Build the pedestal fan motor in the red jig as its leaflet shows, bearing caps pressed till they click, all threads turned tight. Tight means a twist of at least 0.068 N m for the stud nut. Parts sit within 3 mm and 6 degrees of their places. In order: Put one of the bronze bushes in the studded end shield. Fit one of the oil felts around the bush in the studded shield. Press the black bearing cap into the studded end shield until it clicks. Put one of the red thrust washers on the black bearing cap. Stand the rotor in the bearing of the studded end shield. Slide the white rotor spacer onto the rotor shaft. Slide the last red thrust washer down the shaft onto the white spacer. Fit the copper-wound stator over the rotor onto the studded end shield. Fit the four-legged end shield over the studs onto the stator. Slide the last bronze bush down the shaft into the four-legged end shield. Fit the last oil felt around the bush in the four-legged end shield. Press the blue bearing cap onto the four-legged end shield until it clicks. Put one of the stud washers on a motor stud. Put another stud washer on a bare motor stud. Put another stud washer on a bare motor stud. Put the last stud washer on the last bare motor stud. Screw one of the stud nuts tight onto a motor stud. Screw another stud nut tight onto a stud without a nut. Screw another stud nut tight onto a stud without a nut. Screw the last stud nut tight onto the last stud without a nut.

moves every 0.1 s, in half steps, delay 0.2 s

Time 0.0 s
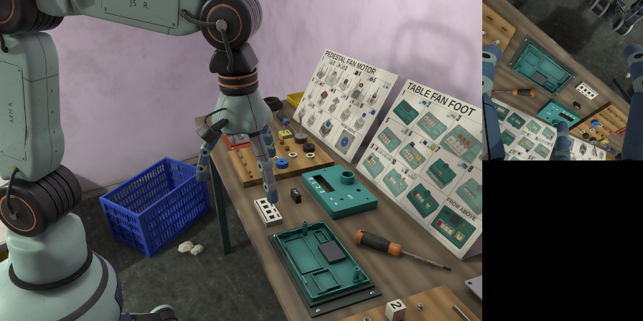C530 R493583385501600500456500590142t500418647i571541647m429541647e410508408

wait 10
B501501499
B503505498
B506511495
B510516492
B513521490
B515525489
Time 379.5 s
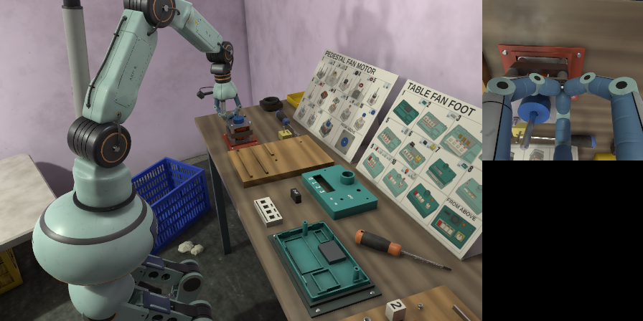C530 R473637569500600500528500596004t500488633i510505633m494505633e436526507

R500502502500414500500m497502500
R500502500500398500500i502501500
R500500500500404500500t500507499i494497499m505496499
R500500500500442500500i494497499m505496499
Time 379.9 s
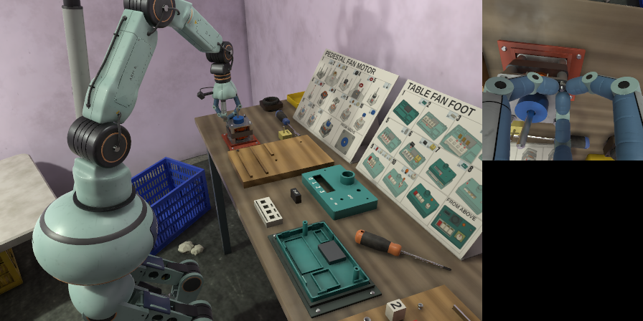C530 R473637570500600500504500600010t500485634i513507634m492506634e436526508

R500500500500490500500i494497499
R500502500500544500500t500503497i497498497m503498497
R500502500500584500500t500504496i494496495m506497495
R500502500500602500500
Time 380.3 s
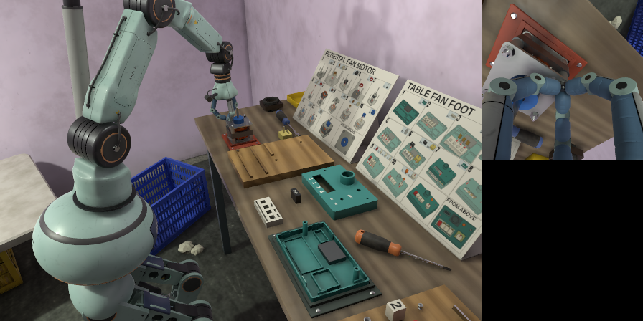C530 R473637570500600500461500592005t500489635i510506634m493504634e436526507

R500502500500598500500t500505496
R500502500500560500500t500506496i494496495m507497495
R498502502500520500500
Rt500507495i492495494m508496494
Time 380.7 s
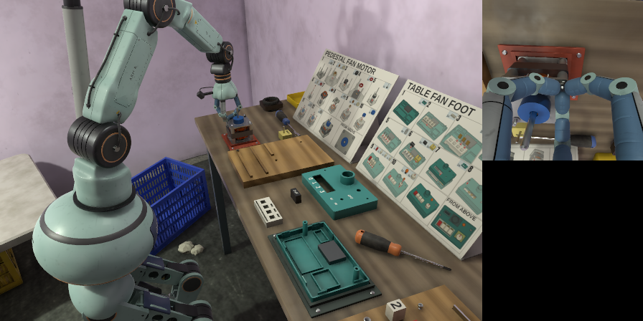C530 R473637569500600500534500594005t500488634i510506633m493504633e436526507

hold
R500500500500500500500t500508494i492494493m510496492
hold
Rt500509493i491493492m512496491
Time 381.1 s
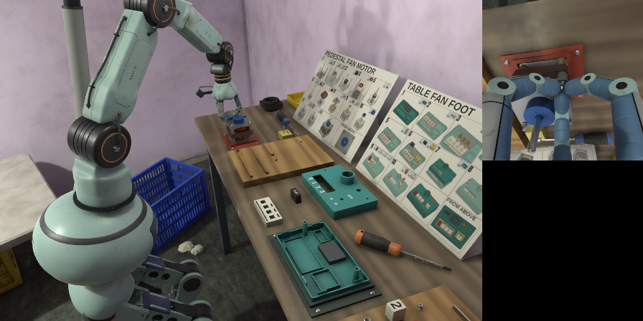C530 R473637569500600500537500593005t500488634i509506633m492503633e436526507

hold
Rt500508494i492493493m511496492
R500500502500496500500t500503498i497497497m505498497
R500502502500492500500t500499500i501500500m499500500
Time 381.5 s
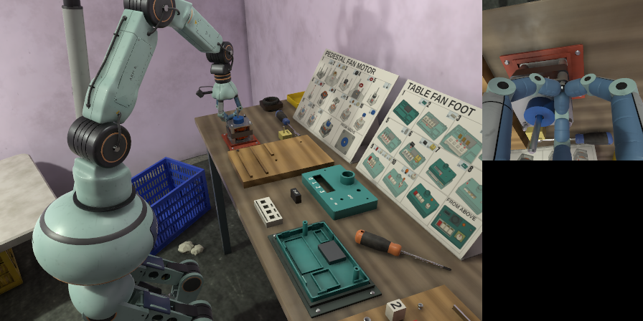C530 R473637569500600500537500593004t500489633i509506633m493503633e436526507

R498502502500460500500t500497500i503501500m497502500
R498502502500422500500t500496500i503502500
R500500502500402500500i502501500
R500500500500400500500t500505500i497498500m504499500
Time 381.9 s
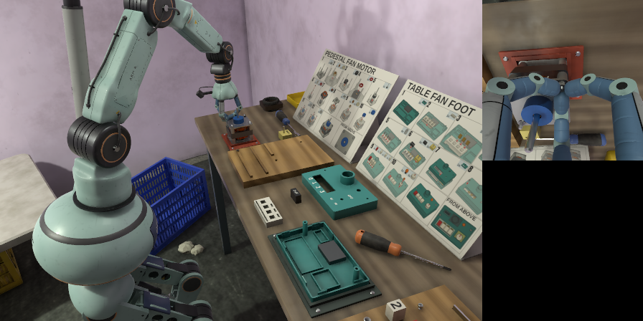C530 R473637570500600500516500599007t500487633i510507633m491504633e436526508

R500500500500434500500i496497500m505498500
R500500500500482500500i496497500m505498500
R500500500500534500500t500502498i498498498m502499498
R500502500500578500500t500504496i495496495m505497495
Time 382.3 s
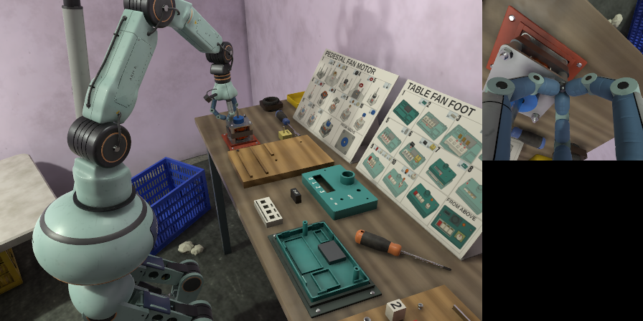C530 R473637570500600501460500591006t500488634i510506634m492504634e436526507

R500502500500600500500i495497495
R500502500500602500500t500504497i495497496
R500500500500568500500t500502499i498499499m502499499
R500500502500520500500t500499500i501500500m500501500
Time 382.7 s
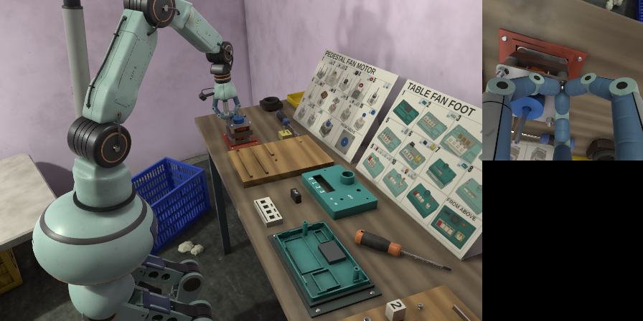C530 R473637570501600500506500600005t500488633i510506633m492504633e436526507

R500500502500466500500t500497500i503501500m498502500
R498502500500422500500t500497500i503502500m497502500
R500502500500402500500
R500500500500400500500t500505499i497498500m504498500
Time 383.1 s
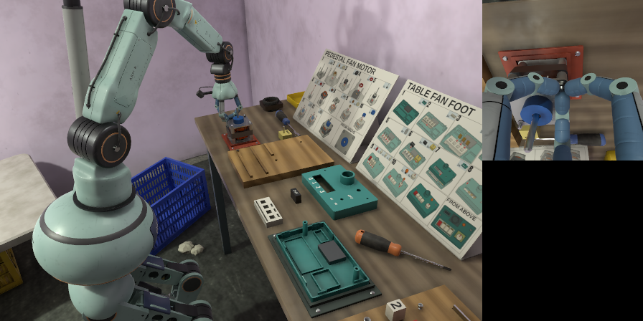C530 R473637570500600500524500597007t500487633i510506633m492504633e436526508

R500500500500434500500t500506499i496497500
R500500500500482500500t500506500i496497500
R500500500500534500500t500501499i498499498m502499498
R500500500500580500500t500504496i495497495m505497495
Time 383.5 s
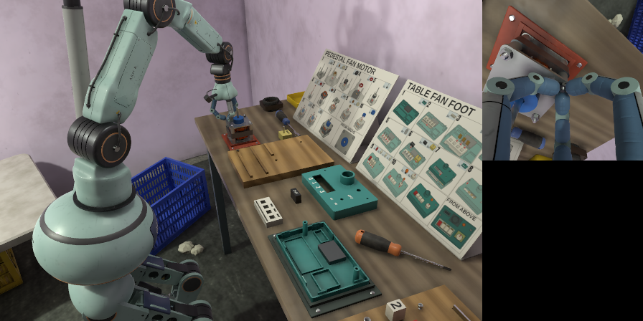C530 R473637570501600501461500592006t500488633i511506633m492504633e436526507

R500502500500600500500
R500502500500602500500t500503498i496498497m504497497
R500500502500566500500t500501500i498500500m501499500
R500500502500518500500t500499501i501501501m499500501
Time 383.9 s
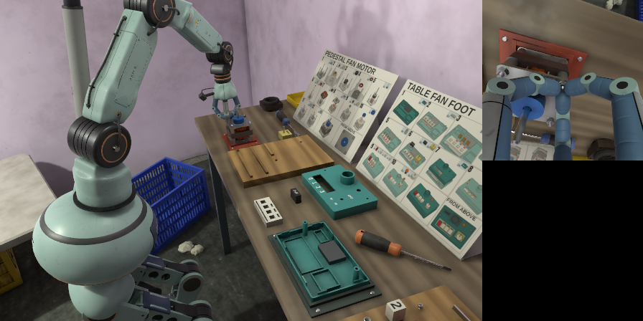C530 R473637570501600500507500600005t500489632i510505632m493504632e436526507

R498502502500466500500t500497501i503502501m497502501
R498502502500422500500m497502500
R500502500500400500500t500498500i502501500
R500500500500398500500t500505499i496498499m504498499
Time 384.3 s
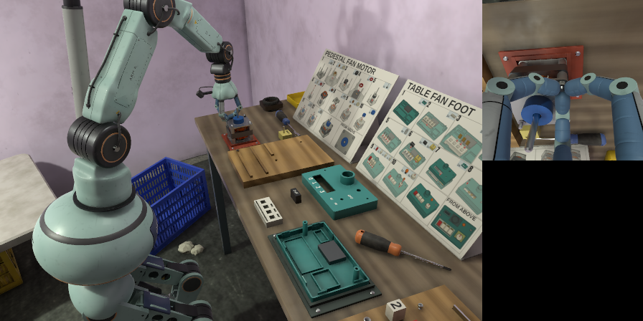C530 R473637570501600500517500599008t500487633i511506633m492505633e436526507

R500500500500436500500t500506499
R500500500500480500500t500506500i495497500m504497500
R500500500500534500500t500502499i498499499m502499499
R500502500500580500500t500504496i495497495m505497495
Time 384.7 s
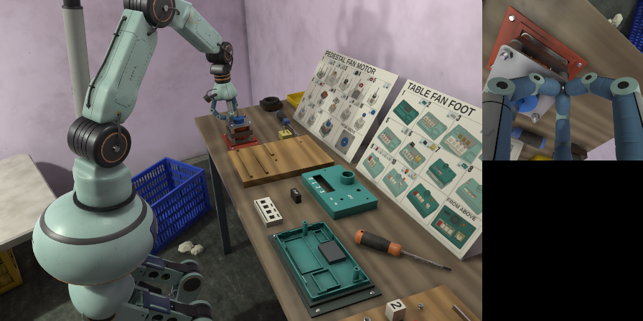C530 R473637570501600501460500592005t500489634i510506633m493505633e436526507

R500504502500600500500i495497495
R500502502500600500500t500503497i496497497m504497497
R500500502500566500500t500502499i498499499m502499499
R500500502500520500500t500500501i501501501m500501501
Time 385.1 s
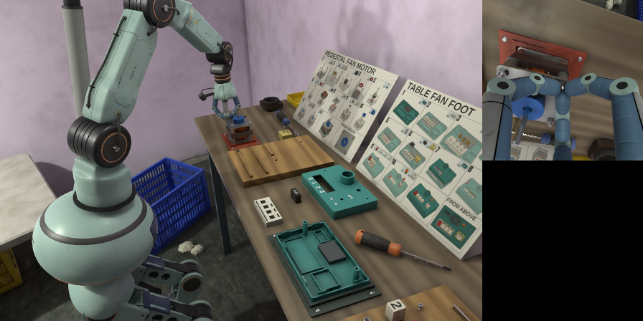C530 R473637570501600500507500600005t500488633i510506633m492504633e436526507

R500500502500466500500t500498501i503502501m498502501
R500502502500422500500t500497501i504502501m497503501
R500502500500402500500t500497500i502501500m497502500
R500500500500400502500t500502498i496497499m504497499
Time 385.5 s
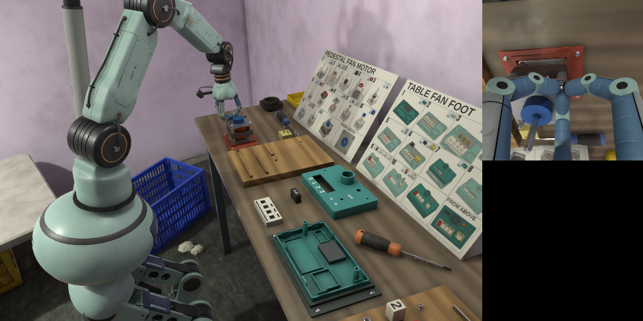C530 R473637570501600500524500597007t500487634i510506633m492505633e436526508

R500500500500434500500i495497499
R500500500500482500500t500502499i495497499m505497499
R500500498500534500500t500502499i498499498m502499498
R500502498500578500500t500504498i495497496m505498496
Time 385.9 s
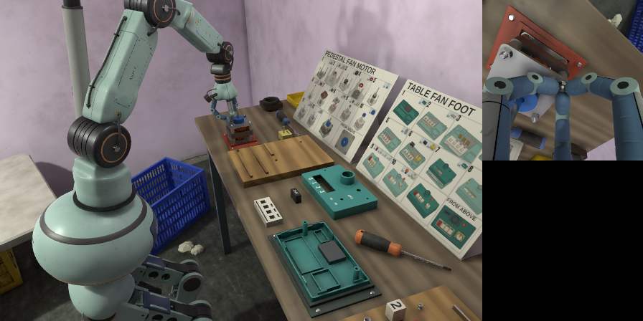C530 R473637570500600501461500592006t500487633i510506633m493504633e436526508

R500502500500598500500i495497495m505497495
R500500500500600500500i495498496m504497496
R500502500500566500500t500501499i498499499m501498499
R500502500500520500500t500499500i501501501m499500501
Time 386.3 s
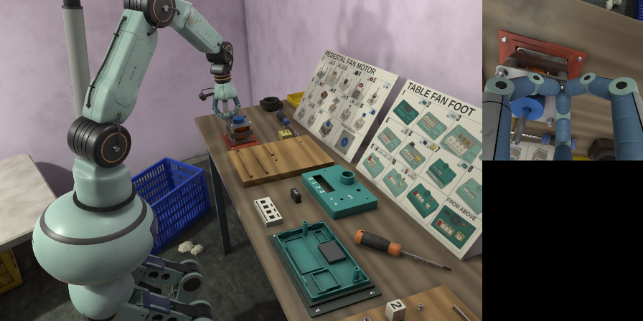C530 R473637570500600501508499600005t500488632i510505632m494505632e436526507

R500502502500464500500t500497501i503502501m498501501
R500502502500420500500t500497501
R500500500500402500500t500498500m498501500
R500500500500402500500t500504500i496498500m503497500
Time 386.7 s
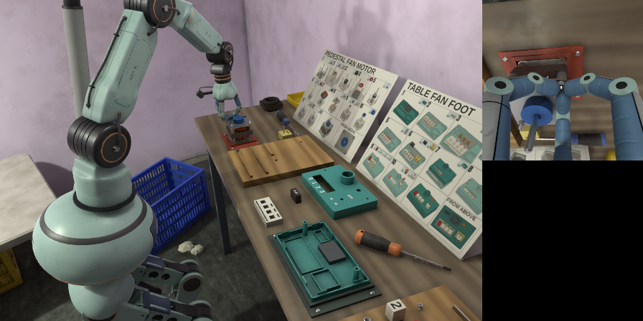C530 R473637570500600500516499599007t500486633i511506633m493505633e436526508

R500500500500434500500t500506500m505497500
R500500500500480500500i495497500
R500500500500534500500t500501499i498499498m502499498
R500502500500578500500t500504496i494496494m506497494
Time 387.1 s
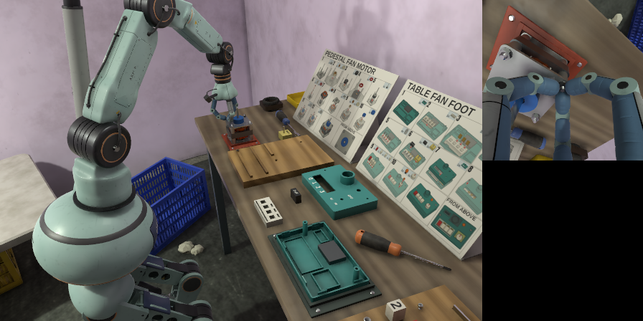C530 R473637570500600501460500592005t500488634i510506634m493504634e436526507

R500502500500598500500
R500502500500600500500t500504497i495497496m505497496
R498500500500566500500t500502499i498499499m502499499
R498500500500520500500t500499501i501500501m500501501
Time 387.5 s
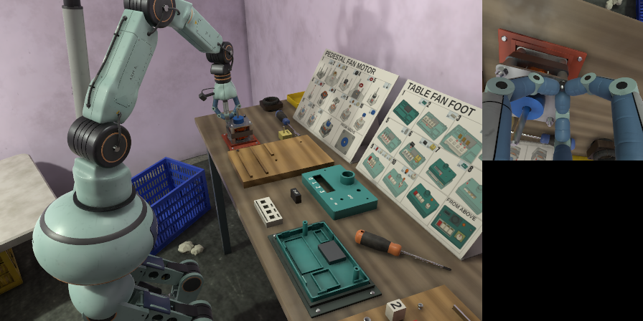C530 R473637570500600501507499600005t500487633i510506633m493504633e436526507

R498502502500466500500t500497500i503501500m498502500
R500502502500422500500i504502500
R500500500500402500500t500497500i503501500m498502500
R500500500500398500500t500505499i496498499m504498499
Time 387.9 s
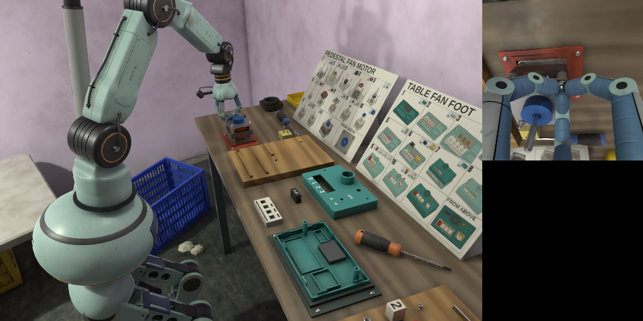C530 R473637570500600500517499599008t500486634i511506633m492504633e436526508

R500500500500434500500t500507499m505497499
R500500500500482500500
R500500500500534500500t500501499i498499498m502499498
R500502500500578500500t500503496i495496495m505497495
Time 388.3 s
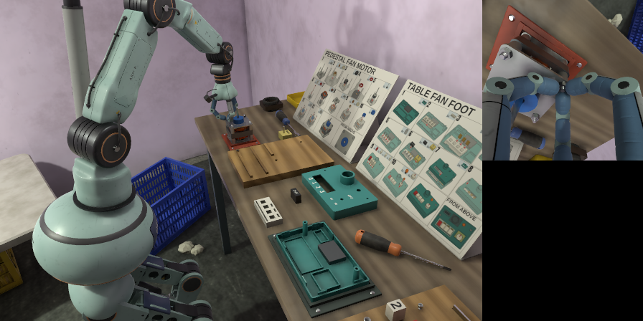C530 R473637570500600501461500592006t500488633i511506633m493504633e436526508

R500502500500598500500
R500500500500600500500t500504497i494497496m505496496
R500500500500570500500
Rt500505497i493498496m505495495
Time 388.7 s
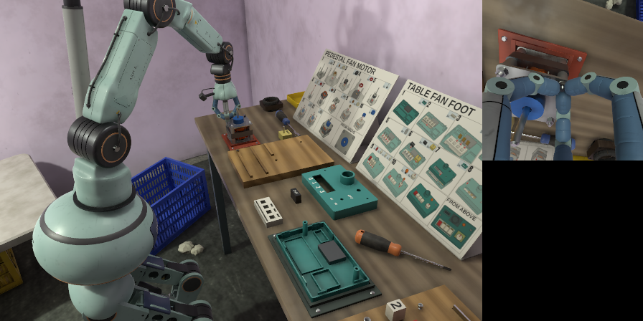C530 R473637570500600501507499600005t500488632i511505632m494505632e436526507

R498500502500504500500t500506497m506495495
Ri492497495m507494494
Ri493497496m507495495
R500502502500498500500t500502499i497499498m503498498
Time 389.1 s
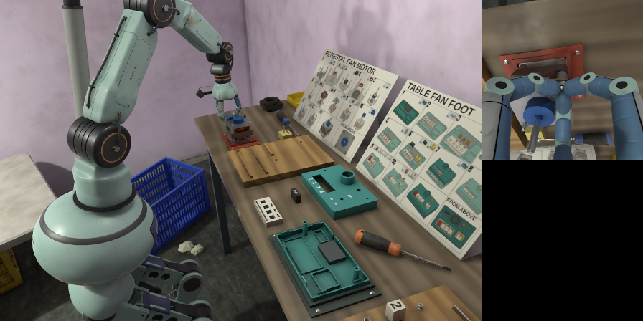C530 R473637569500600500537499593004t500488632i510505632m494505633e436526507

R500502502500492500500t500499500i501500500m499500500
R498502502500460500500t500498500i502501500m498501500
R498502502500420500500
R500502500500400500500
R500500500500400500500t500504500i497499500m503498500
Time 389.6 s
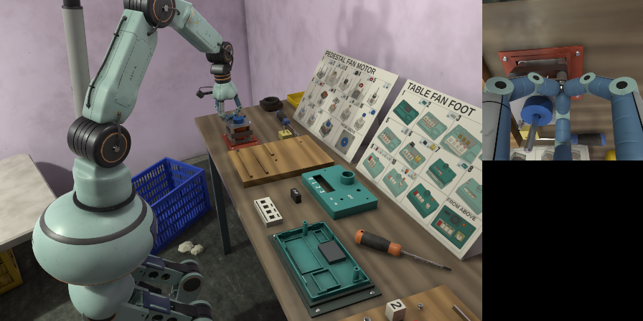C530 R473637570500600500525499597006t500487632i510505632m493504633e436526508

R500500500500436500500t500505500i495498500m504497500
R500500500500480500500t500505500i498500500m504497500
R502500500500534500500t500502498i497498497m503498497
R502502500500580500500t500503496i495497495m505497494
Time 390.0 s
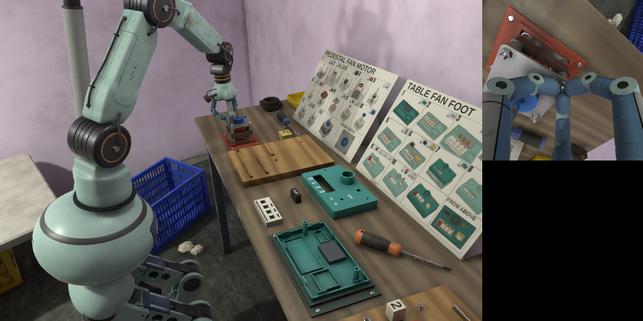C530 R473637570500600501461499592005t500488633i510506633m493504633e436526507

R500502500500600500500
R500502500500600500500t500504497i495497496m504497496
R500500500500566500500t500502499i498499499m502499499
R500500500500518500500t500500501i501500501m500501501
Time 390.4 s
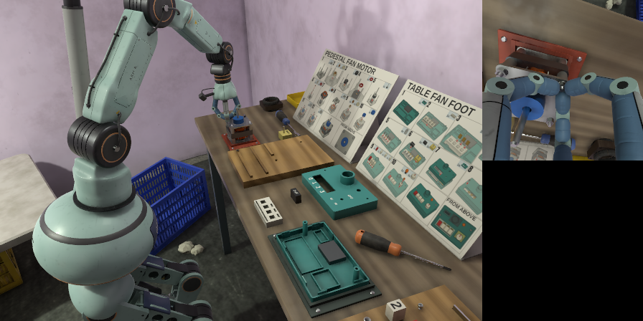C530 R473637570500600501507499600005t500487633i510506632m493504633e436526507

R500500502500466500500t500497501i503501501m498502501
R500500502500422500500
R500502500500402500500t500498500i502501500
R500500500500400500500t500505499i496498500m504497499
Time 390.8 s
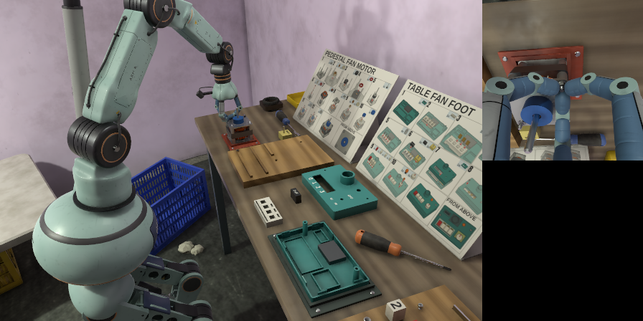C530 R473637570501600501524499597007t500487633i511506633m493504633e436526508

R500500500500434500500t500507499i495498500m505497499
R500500500500480500500m505497499
R500500500500534500500t500501498i497498497m502499498
R500502500500578500500t500504496i494496494m505497495
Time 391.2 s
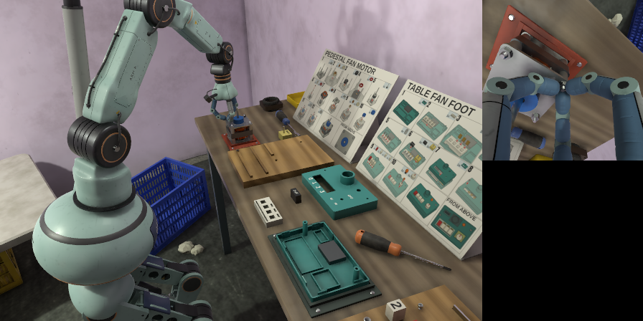C530 R473637570500600501461499592006t500488633i511506634m493504633e436526507

R500502500500600500500
R500502500500602500500m505496496
R498502500500570500500t500505497i493497496m505495496
hold
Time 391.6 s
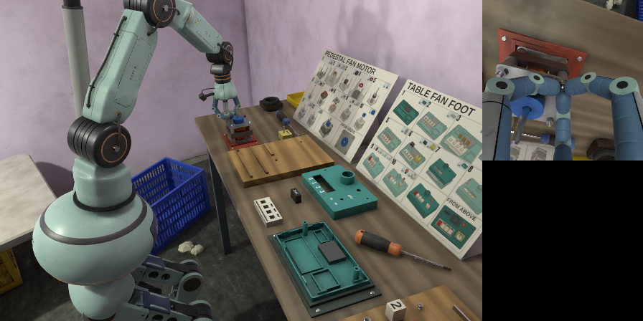C530 R473637570501600501507499600005t500488633i511505633m494505633e436526507

R498502502500504500500t500506496i492497495m507494494
hold
R500500500500500500500t500507496i491496494m508494493
Rt500508495i490496493m509493492
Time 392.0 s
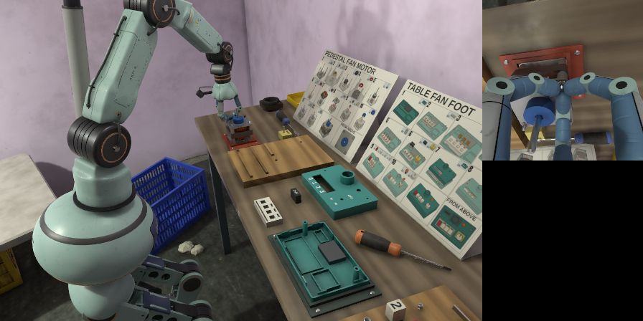C530 R473637569501600501537499593004t500488633i510505633m494504633e436526507

hold
Ri489495492m510492491
hold
R500500502500498500500t500504498i495498497m505496497
R498502502500494500500t500499500i501500500m500501500
R498502502500468500500t500498500i502501500m498501500
R500502502500428502500t500497500m498502500
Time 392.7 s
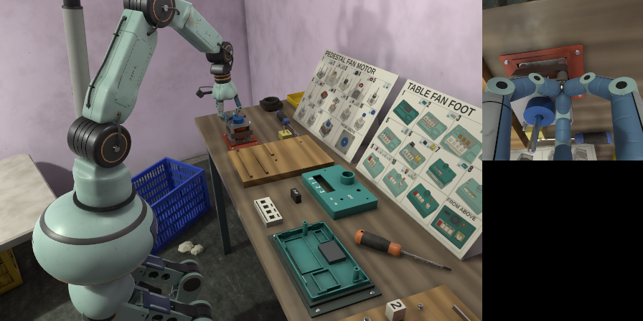C530 R473637569501600500537499593004t500488633i510505633m494504633e436526507

R500502500500402502500
R500502500500400500500t500501500i499500500m501499500
R500500500500426498500t500506500i495498500m504496500
Ri499501500
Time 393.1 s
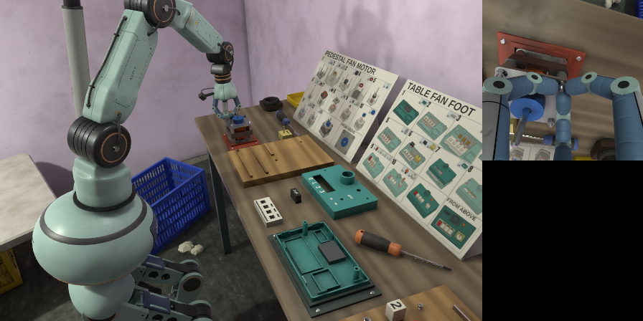C530 R473637570500600501491499600009t500485633i512506633m492506633e436526508

R500500500500524500500t500505500m500499500
R500502500500572500500t500502497i496497496m504497496
R500502500500598500500t500503496i494496496m505496495
R500502500500604500500t500504496m506496495
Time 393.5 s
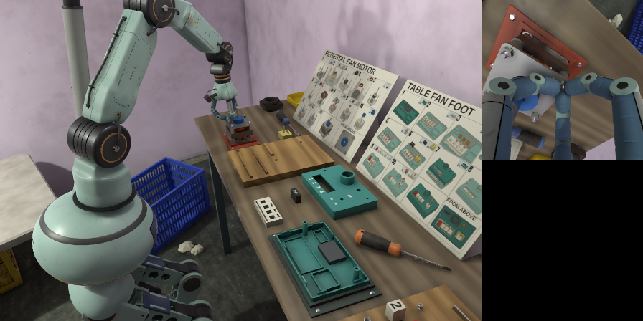C530 R473637570500600501474500597005t500489634i511507633m493505634e436526507

R500502500500574500500t500503498i497499498m503499498
Rt500501501i501501501m500501501
R498500502500476500500t500498501i503502501m498503501
R498500502500428500500t500497500i504503500m497503500
